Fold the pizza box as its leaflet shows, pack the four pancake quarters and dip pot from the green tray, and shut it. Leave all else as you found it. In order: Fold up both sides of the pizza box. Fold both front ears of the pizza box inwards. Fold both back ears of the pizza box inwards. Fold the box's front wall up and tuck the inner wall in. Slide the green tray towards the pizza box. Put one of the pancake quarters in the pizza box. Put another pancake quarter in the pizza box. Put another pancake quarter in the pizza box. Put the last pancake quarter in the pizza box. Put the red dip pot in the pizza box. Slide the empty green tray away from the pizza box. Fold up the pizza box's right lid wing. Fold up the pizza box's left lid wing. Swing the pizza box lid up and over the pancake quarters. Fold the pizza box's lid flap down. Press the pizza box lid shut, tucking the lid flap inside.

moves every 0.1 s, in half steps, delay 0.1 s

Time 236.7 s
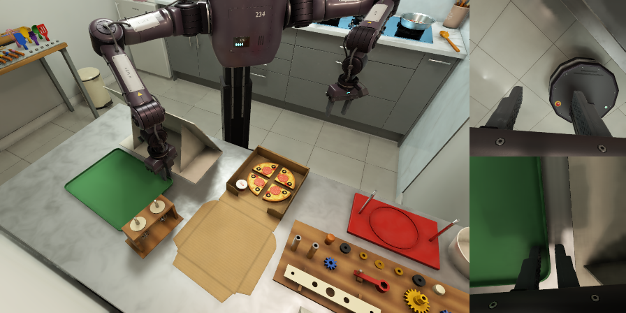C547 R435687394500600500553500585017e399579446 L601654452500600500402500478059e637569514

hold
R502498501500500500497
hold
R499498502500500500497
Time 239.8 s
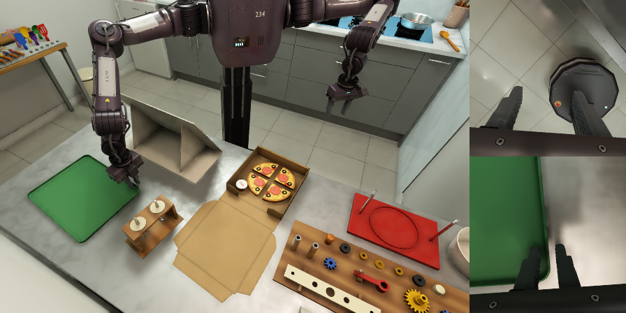C547 R407687384500600500553500585018e397580448 L601654452500600500402500478059e637569514

R503404503500492500540 L497500492500500500535
R512418513500464500540 L482498463
R524458522501434498540 L468500428
R539484515501418498540 L458502407
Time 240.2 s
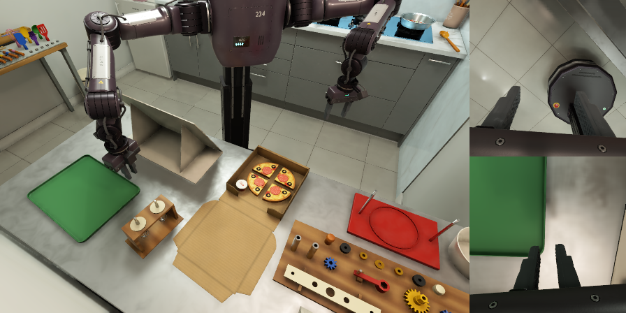C547 R409673386500600500536500593018e394576452 L598654446500600500402500478072e636568509

R554492505501416498540e511486487 L456502402e457478398
R573492500499416497500e520482476 L458500403e449480404
R589490496499416497500e531484465 L460498408
R604488492499418497500e543482454 L462498415
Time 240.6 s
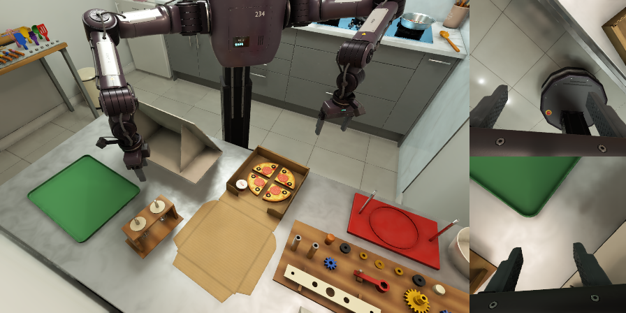C547 R422671386502600500473500596060e395573451 L589654424500600501402500478094e627563486

R613488485499424497500 L464500416
R616488478499430497500 L468500421
R614488475499436497500 L470500428
R615486473497442497500 L473500436
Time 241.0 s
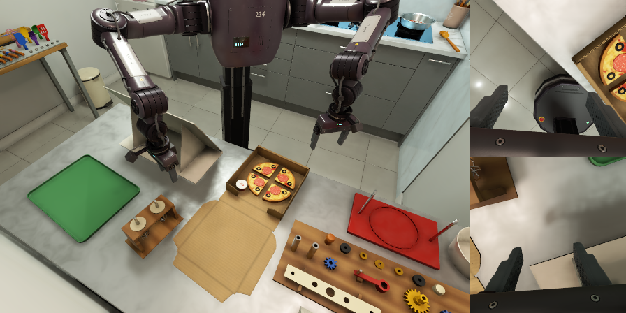C547 R446669382503600501425501566060e406570441 L581655405500600501403500478094e614562470

R614488475497446497500 L475498443
R615488473497448497500e595488453 L475498448
R614488471497452497500 L477498448
R613486468499456497500 L481500450498498499500
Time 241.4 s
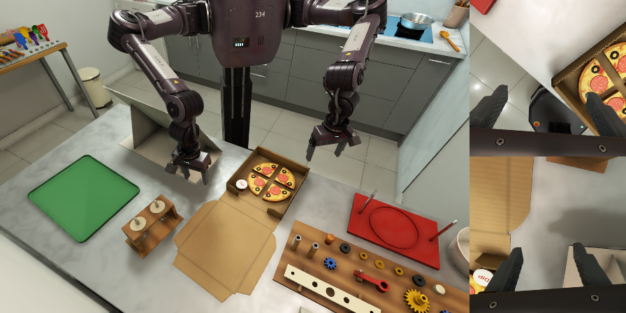C547 R472667375505600501405504530060e424567430 L574655392500600501402500478094e602564460

R610488469498458499500 L482500452
R611488467496458499500 L480500456
R611488467497460497500 L482500459
R610490469497462497500 L481498461
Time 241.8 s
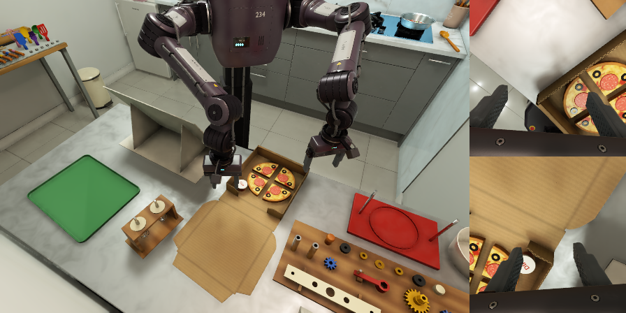C547 R496664367506600502400506498060e447567424 L570655381500600501403500477094e588567453

R603490471496464499500 L481498465
R564492484498478499500 L488498481
R522494498
L499496508498500499500
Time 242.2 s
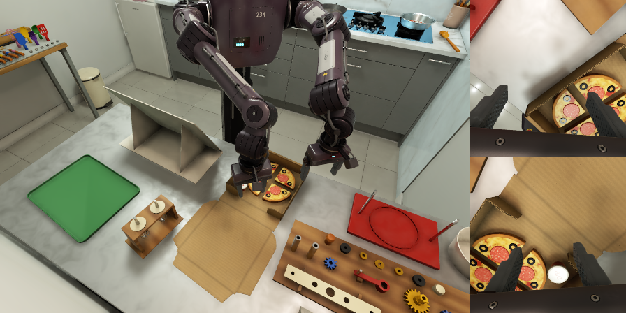C547 R514663361506600502403506477060e472572425 L567655373500600500403500477094e571573449

L498498510
hold
hold
hold
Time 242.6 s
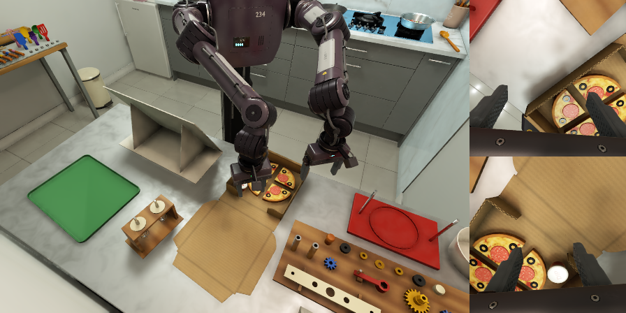C547 R514663361506600502403507477060e472572425 L567655373500600500403500477094e572573449

L502500511
R496500509 L502500516
hold
R497498507
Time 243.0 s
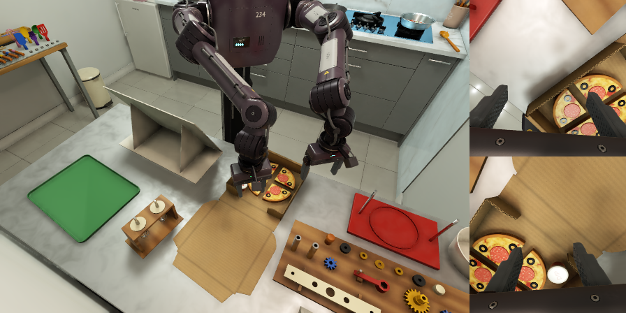C547 R514663362506600502403507477060e472572425 L567655374500600500403500477094e573572449

hold
hold
hold
B501504496
B504511487
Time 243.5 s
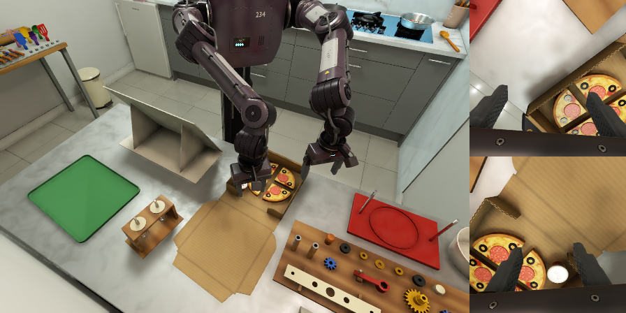C547 R514663362506600502403507477060e472572425 L567655374500600500403500477094e574572449

B507520475
B510529465
B514537456
B517544447
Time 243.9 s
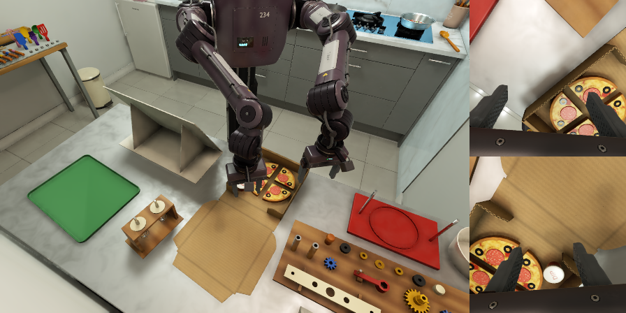C547 R510663361507600501402507484060e473572427 L564655369500600500401500484094e577572443

B519550439
B521555433
B523558429
B524560426
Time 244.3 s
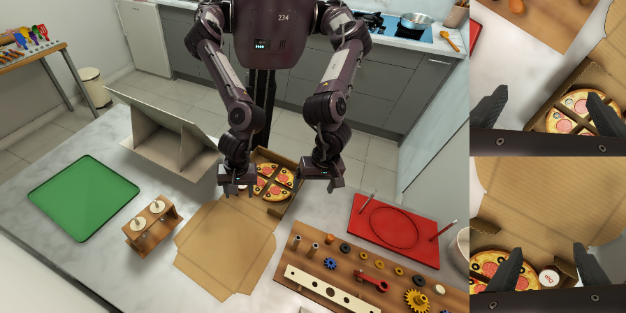C547 R503663358507600500400507502060e478572430 L558655357500600500400500502094e583572428

B525561424
B525561424
B524560427
B523557430
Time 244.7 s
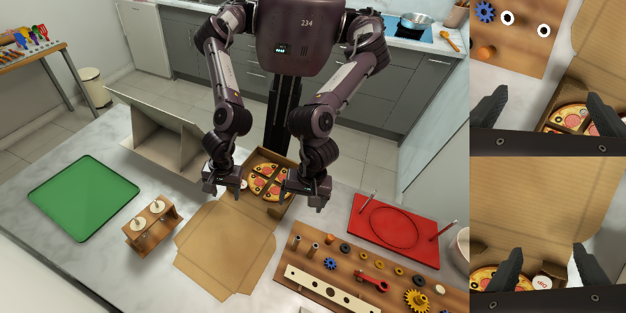C547 R493663357506600499403507525060e485572433 L546655343500600500403500525094e586572407

B521553435
B519548441
B516542449
B513534458
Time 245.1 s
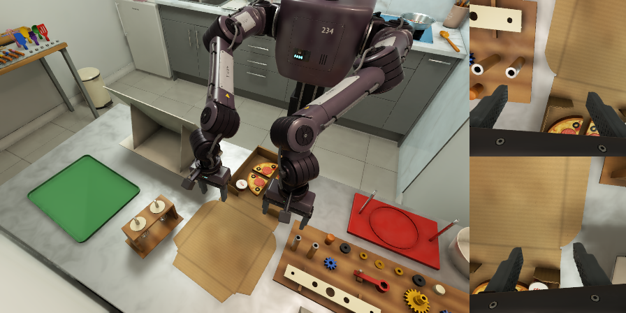C547 R484663358506600498410506544060e491572434 L533655334500600500410500544094e585572388

B509526468
B506518478
B503509489
hold
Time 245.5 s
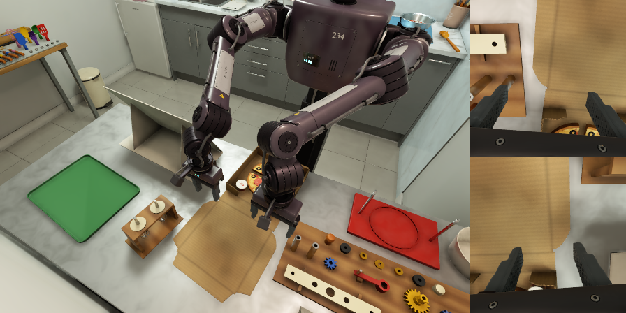C547 R479663359506600497416506553060e494571434 L526655330500600500415500553094e583572378

hold
hold
L507500506
hold
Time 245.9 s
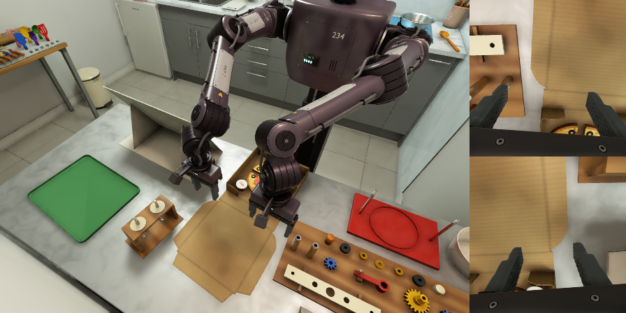C547 R479663360506600497416507554060e494572434 L525655330500600500416500554094e583572378

hold
hold
hold
hold
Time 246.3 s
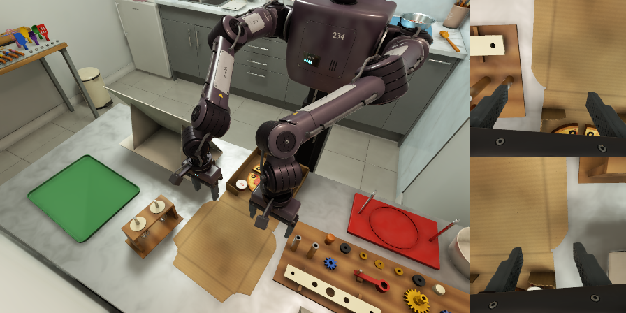C547 R479663360506600497416507553060e495572434 L525655330500600500416500554094e583572378

R503500505 L505500506
R503510505e510522493 L504510505e488520508
R504526505e510538493 L505528506e490538507
R503540505e510552493 L505540506e492552506
R502542504e510554493 L506542504e492554506
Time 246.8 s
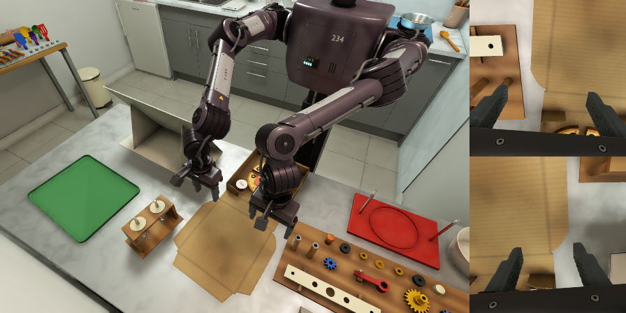C547 R479666360506600497416507554060e495575434 L525658330500600500416500554094e583575378

R502536504e510546493 L506536504e490546507
R503520505e510530493 L505520506e490528507
Re510516493 Le489516505
hold
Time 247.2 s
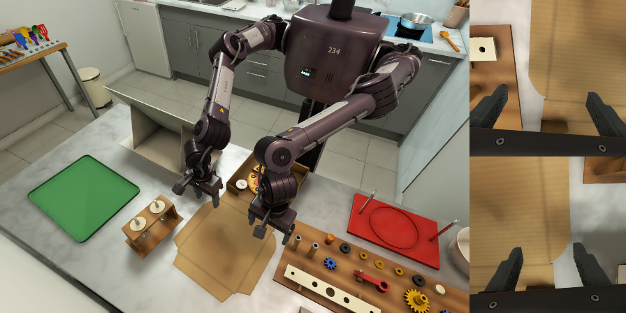C547 R479674359506600497416507554060e495582434 L525666330500600500416500554094e583583378

hold
L506500504
hold
R501510506 L505520506
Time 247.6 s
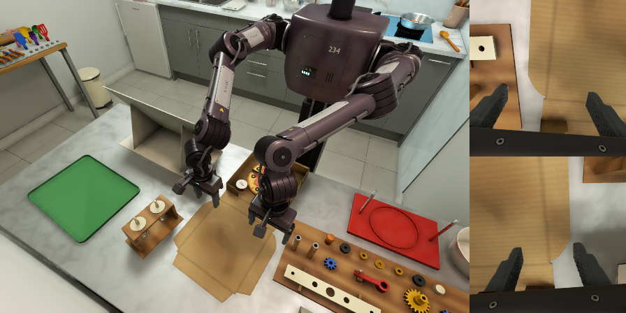C547 R479674360506600497416507554060e495583434 L525666330500600500416500554094e583583378

R499532507e510538489 L504558509
R497548508e510550489 L502582508
R498550510e510546489 L499584507
R498540510 L500564509
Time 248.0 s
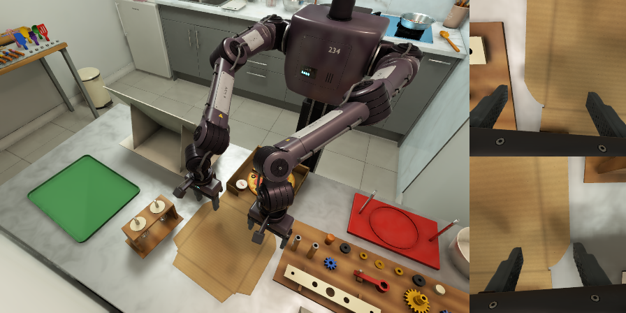C547 R478680360506600497416507554060e495588434 L525677331500600500416500554094e581590379

R499528507 L502540510
R505520506498500501500 L506528508
R508512503 L505522506
R516508497 L498516510501500502500
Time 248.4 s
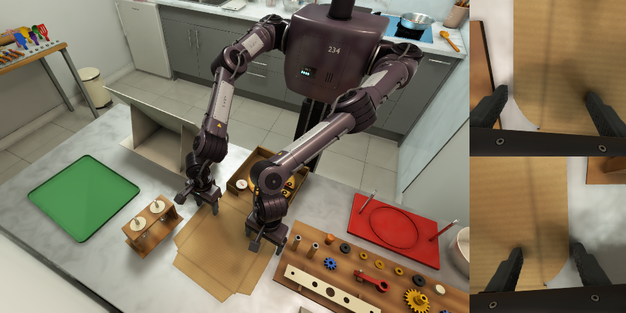C547 R478688360506600496416507553060e495592433 L524688331500600500416500554094e578598382

R531506486498500496500 L490520516502500504500
R535502481498500496500 L489520518
R534498482500498500500 L489520518
R531492486503496501500
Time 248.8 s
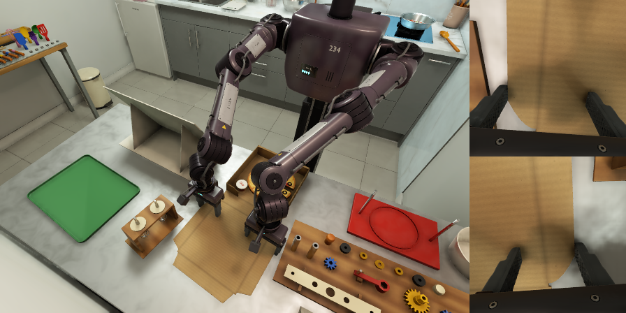C547 R479688360504600497417505555064e499595431 L523688331498600501416498553094e577600383

R533486485503496501500
R533484485499498498505
R535482484497498495500
R526484490 L496518515
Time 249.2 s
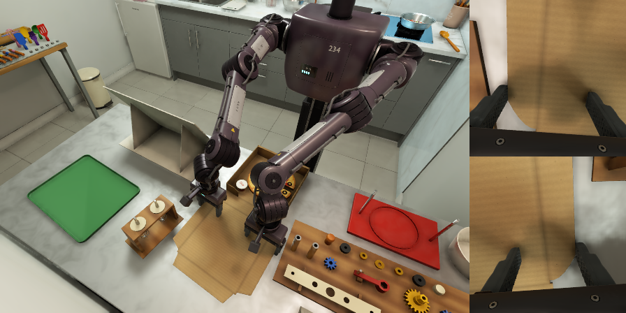C547 R480686359498600501417498555065e504594429 L523688331498600501416498553094e577600384

R511488499 L502514510498502496500
R497496508 L508512507
R488504512495498494500
R483514515496500495500
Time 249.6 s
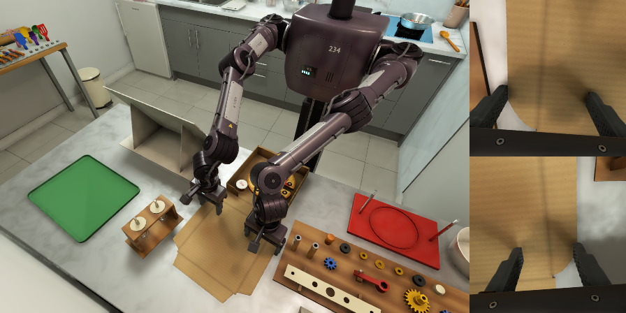C547 R480684359501600499416501554060e501592430 L523688331498600501416498554094e577599383

R493518510497500493500 L510512507
R505516502497500495500
R516510492
R518498492
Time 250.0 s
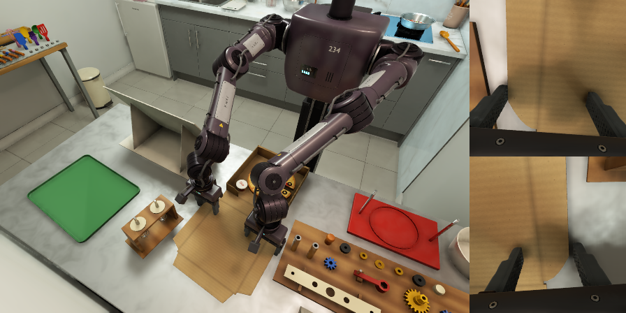C547 R478688361505600497416506554060e497593432 L523688331498600501416498554094e577599383

R517486494
R521480493498500496500
R524476491497498495500
R528476489494498492500
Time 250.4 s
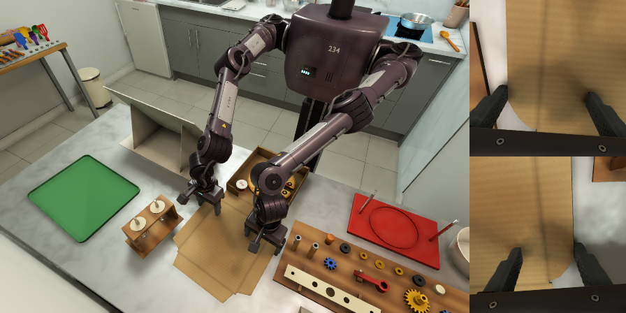C547 R479686359505600497416506554062e498593432 L523688331498600501416498554094e577599383

R532476488491498486500
R534476487491498484500
R535482484492498488500
R536492483496500491500
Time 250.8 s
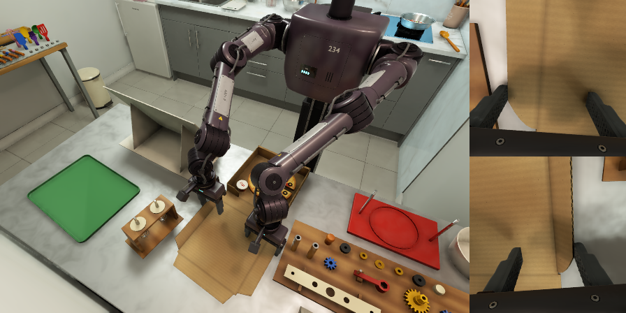C547 R483681357511599492417513554061e494589434 L523688331498600501416498554094e577599383

R536500483
R534508487
R532514488
R528520489
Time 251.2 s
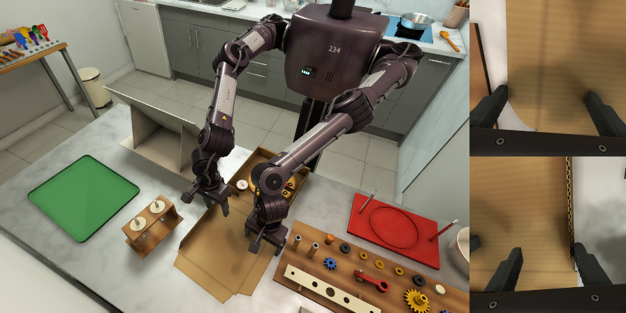C547 R488680354513599491417516554061e497590432 L523688331498600501416498554094e577599383

R524524491499498498500
R518526496
R513526499
R507526501
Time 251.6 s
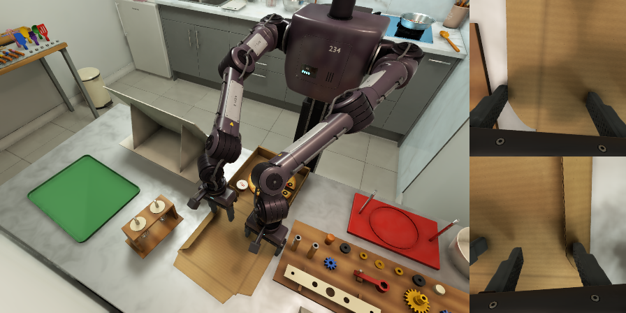C547 R492683352513599491417516553059e501593430 L523688331498600501416498554094e577599383

R503524503
R501520506
R501520506
R501522506
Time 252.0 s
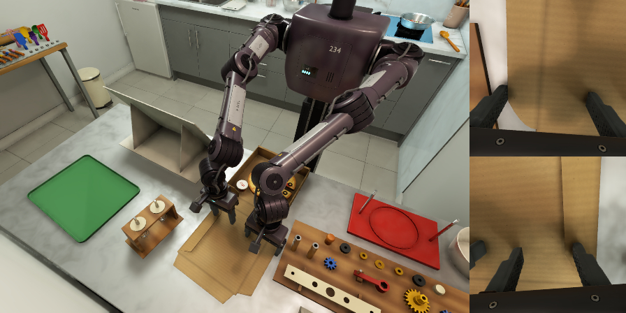C547 R493686351514599491417517553059e503595429 L523688331498600501416498554094e577599383

hold
L507512510499500494500
hold
hold
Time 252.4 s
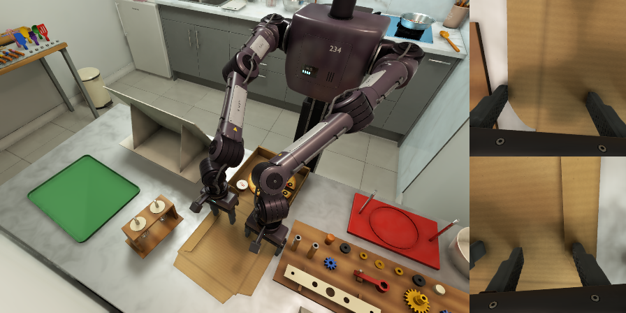C547 R493686351513599491417516553059e504595429 L523688331498600500416498554094e577600384

hold
R501522506
hold
R499514507
R499498507
R495486509
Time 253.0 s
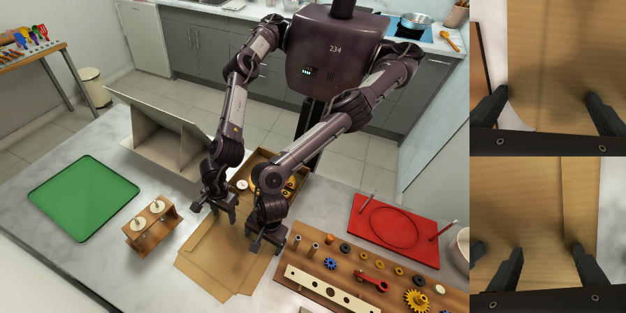C547 R493686351513599491417516553059e504595429 L523688331498600500416498554094e576600384

R491476513
R483476516
R480480518
R478494519505500506500
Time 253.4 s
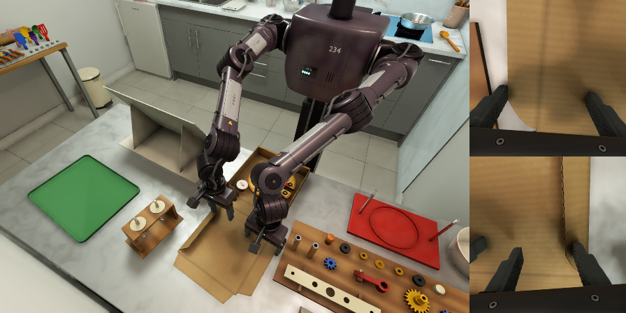C547 R490682353514599491417517553060e499591431 L523688331498600501416498554094e577600384

R476510520515500524500
R486522513516500526500 L507512510
R497532503509500514500 L509510509
R502536504 L509504509
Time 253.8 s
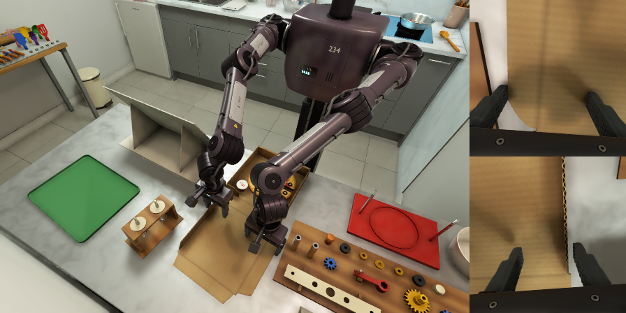C547 R486683356502600499416502554060e505593428 L523688331498600501416498554094e577600384

R501526506 L509496509
R501512506 L516492506500500500490
L521490502503500507500
R502508508 L518492496504500509500e527498477
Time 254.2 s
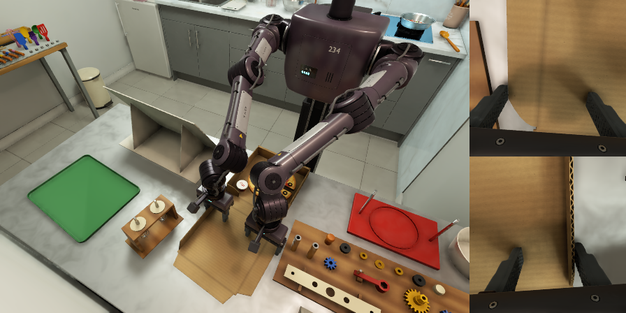C547 R486688355501600500415501553060e509597427 L523688331499600501416498554094e579598381

R502512508 L509502500e502512499
L503508505e489514509
R502514508 Le491508509
hold
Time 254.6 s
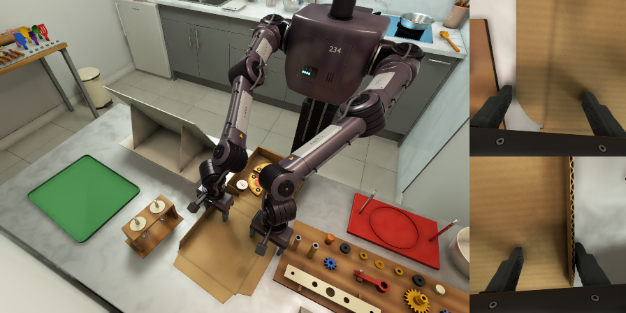C547 R486688355501600499415501553059e509598427 L525688331495600503416494554084e582597378

hold
hold
hold
L501500502
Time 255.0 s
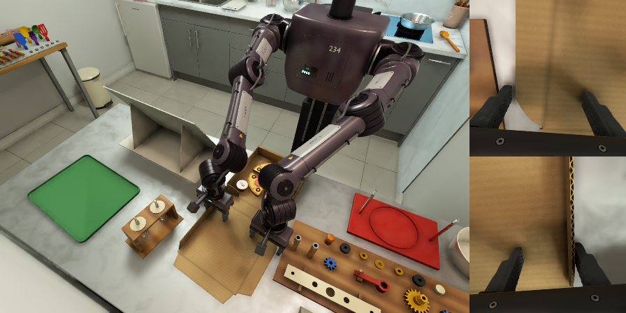C547 R486688355502600499415502553059e509598427 L525688331495600503416494554084e582597378

L500500500
hold
hold
L504500505501500502500
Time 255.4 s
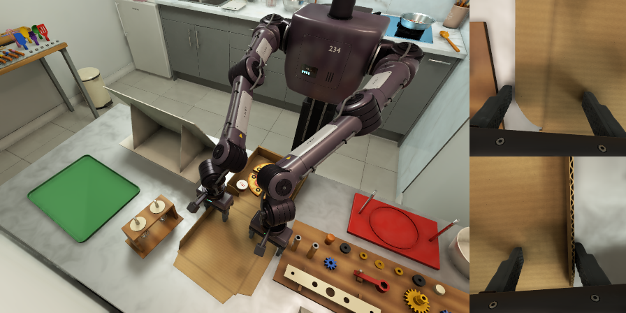C547 R486688355502600499415502553059e509598427 L525688330495600503416494554084e581598380

hold
Le502498499
L502498504e504486494
Le506482493
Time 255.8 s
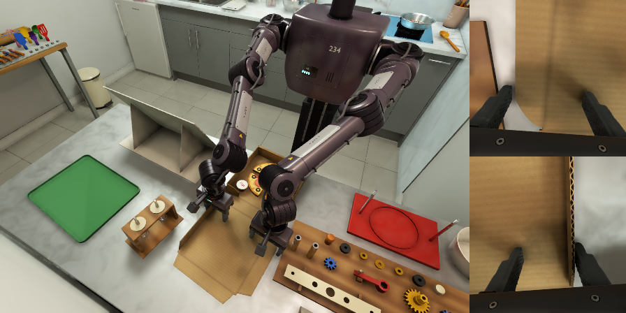C547 R486688355502600499415502553059e509598427 L525688330494600503416493554084e582597378

Le505482496
Le503480497
R503512505 L501504502
R505512502 L500506500e494504507
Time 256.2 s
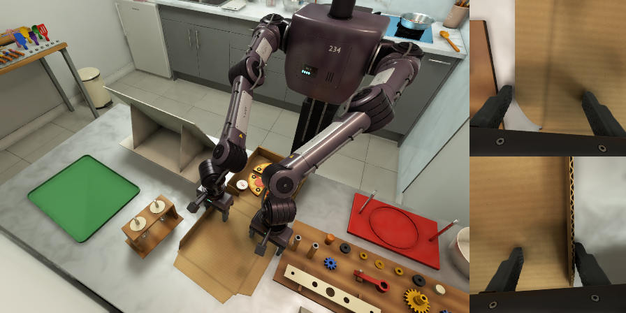C547 R486688355502600499415502553059e509598427 L525688331494600503416493554084e584592376

R512514497 L489506509e485510511
R520518495500502500500 L472506520502500504500e478516515
R520518500499500498500 L467502524503502503500e474514521
L469496523503504501500e476508520
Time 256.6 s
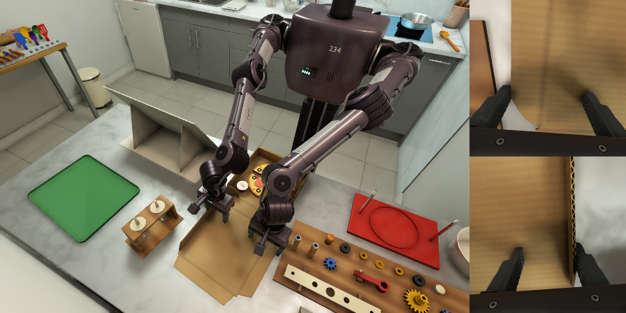C547 R486688354501600499416502554058e511600426 L524688330495600502415495552088e582592378

L471492524499504498500e479504521
L471488524499504498500
L471484524501504502505
L472482526
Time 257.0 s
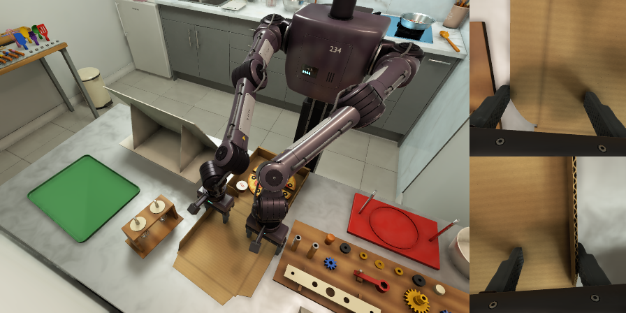C547 R486688354501600499416501554059e511599427 L523687331501600499415501553089e579592381

R517516503499498498500 L482482519
R510514508501498502500 L500488509e513500490
R505514511 L510498502505502506500e516510486
L519508493504500505500
